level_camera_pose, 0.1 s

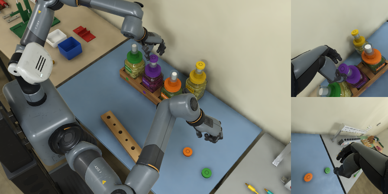R 239 957 525, -1 100 -1, 99 1 -15, 26, tips 17 26 124, 25 68 124, 6 68 125, -13 40 66. L 52 945 929, 1 100 0, -81 1 -59, 47, tips 17 -15 124, 26 -78 125, 6 -79 125, -13 -40 67. Base. Camera 1207, 1 81 59, 100 -1 0
R560739381499600499599501485026t500500500i500500500m500500500r500500500 L513736482501600500419501441047t500500500i500500500m500500500r500500500 B500500500

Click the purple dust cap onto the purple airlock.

Rt500499500i500499500r500501499 L513737482501600500419501441045t500498500i500502500m500502500
